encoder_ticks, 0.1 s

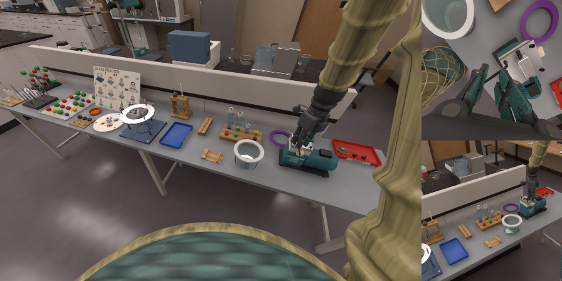R joints 151 -6 -24 123 29 -35 116, 584 -384 222, 0 -1 -100, 35 -94 1, 24. Torso joints 622. Base. Head 0 46. Camera 131 0 692, 70 0 -72, 0 -100 0
3764,1982,1770,3449,2373,1651,3370,24,622,0,0,2048,2049,2570

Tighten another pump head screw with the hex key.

3794,2054,1818,3448,2222,1677,3174,24,621,0,0,2048,2049,2570
